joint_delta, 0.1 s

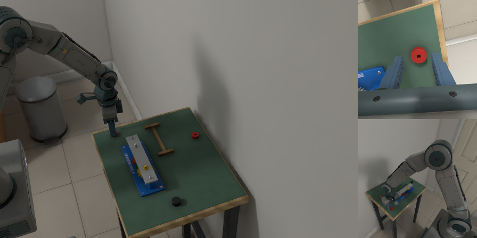R joints -16 27 3 116 -2 36 29, 483 140 38, 0 0 -100, 17 99 0, 43. Torso joints 499. Base. Camera 333 -948 1014, 26 70 -66, 93 -37 -2

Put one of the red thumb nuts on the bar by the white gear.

R498507498499500494505500 B500500500
